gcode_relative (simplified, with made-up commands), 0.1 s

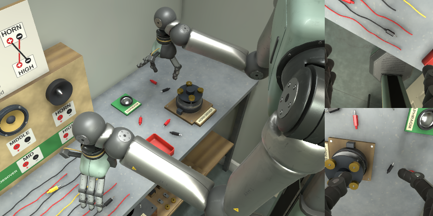R 455 -328 194, 0 0 -100, 97 -24 0, 68, tips 0 -49 145, 23 99 133, 0 36 146, -23 99 133. L 501 194 201, 0 0 -100, 0 -100 0, 126, tips 0 76 145, 23 -74 147, 0 -74 147, -23 -74 147. Base. Camera 226 616 1001, 17 -67 -72, -97 -25 1

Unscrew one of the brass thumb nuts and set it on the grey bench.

T1 G91 G1 X-4.1 Y-1.0 Z-1.2 A0.0 B0.0 C-4.0 S50.3
T1 M100 (thumb) 0.0 2.3 0.0
